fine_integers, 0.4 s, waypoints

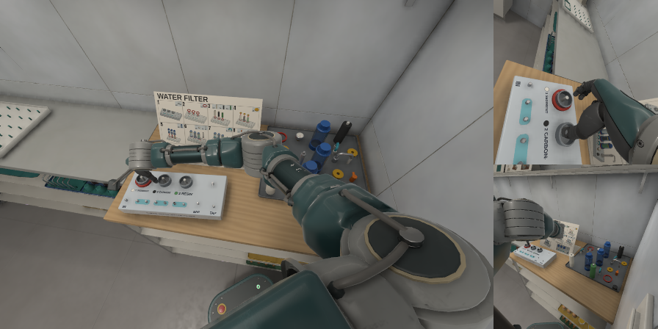R 617 128 110, 5 -5 -100, 88 47 2, 72, tips 15 3 125, 23 90 126, 6 90 125, -10 40 61, -22 40 55. Base. Head -27 56. Camera 119 -33 725, 50 -25 -83, -45 -89 0
61737,12777,10977,15775,26363,-233,7209,1545,276,12461,2344,8974,12569,588,8997,12529,-985,4017,6145,-2203,4004,5474,0,0,0,-4690,9726

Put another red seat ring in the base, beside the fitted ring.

52878,833,15180,17163,25699,-123,7216,1515,272,12462,2340,8958,12568,582,8983,12530,-983,4014,6599,-2114,3915,5945,4,-7,-1,-4678,9723
